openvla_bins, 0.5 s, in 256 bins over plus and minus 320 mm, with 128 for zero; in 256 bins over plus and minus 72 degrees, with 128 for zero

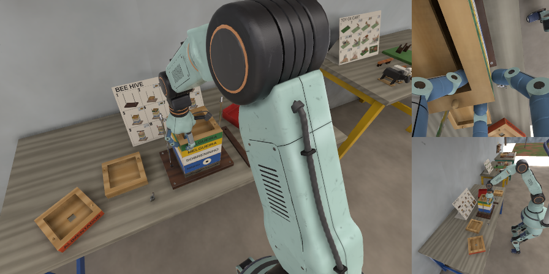R -81 22 723, 0 67 74, -35 69 -63, 32, tips 0 -24 146, 21 12 146, -21 12 147. Base. Camera 1521, 0 -68 -74

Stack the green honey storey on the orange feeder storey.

128 128 128 128 128 128 0 128 135 125 120 123 124 136 123 123 128 128 128
